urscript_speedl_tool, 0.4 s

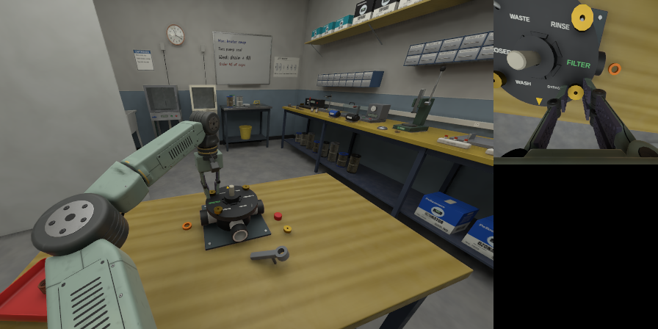R -127 354 529, 0 100 0, -90 0 -43, 24. Base. Camera 468, 0 43 90, 100 0 0

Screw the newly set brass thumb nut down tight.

speedl(in_tool([0.000, 0.000, 0.000, 0.00, 0.00, 0.00]), a=5)
rq_move(171)
set_base([0.000, 0.000, 0.000])
